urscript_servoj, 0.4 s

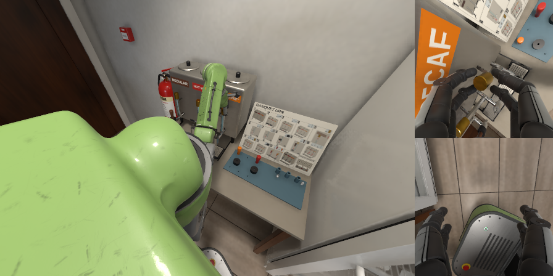R joints 0 -33 45 28 154 50 -31, 224 -234 436, -3 -15 -99, -89 -45 9, 126, tips 18 -74 147, 18 74 147, -18 74 147, -18 -74 147. L joints 47 5 90 32 53 -126 50, 487 576 1048, 40 21 -89, -56 -71 -42, 25, tips 19 20 146, 18 -20 146, -18 -21 146, -18 20 147. Torso joints 652. Base. Head 58 46. Camera 74 70 1501, 37 59 -72, 85 -53 0
servoj([-0.0023, -0.5708, 0.7908, 0.4824, 2.6940, 0.8651, -0.5325]) # right
rq_move(0) # right
set_thumb([0.018, -0.074, 0.147]) # right
set_index([0.018, 0.074, 0.147]) # right
set_middle([-0.018, 0.074, 0.147]) # right
set_ring([-0.018, -0.074, 0.147]) # right
servoj([0.8184, 0.0852, 1.5652, 0.5598, 0.9282, -2.1932, 0.8760]) # left
rq_move(205) # left
set_thumb([0.019, 0.020, 0.146]) # left
set_index([0.018, -0.020, 0.146]) # left
set_middle([-0.018, -0.021, 0.146]) # left
set_ring([-0.018, 0.020, 0.147]) # left
set_torso([0.652])
set_base([0.000, 0.000, 0.0000])
set_head([1.0172, 0.7969])

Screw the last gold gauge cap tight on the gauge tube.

servoj([0.8180, 0.0671, 1.6846, 0.4007, 0.8662, -2.0954, 1.6613]) # left
rq_move(220) # left
set_thumb([0.019, 0.016, 0.146]) # left
set_index([0.018, -0.015, 0.146]) # left
set_middle([-0.018, -0.016, 0.146]) # left
set_ring([-0.018, 0.015, 0.147]) # left
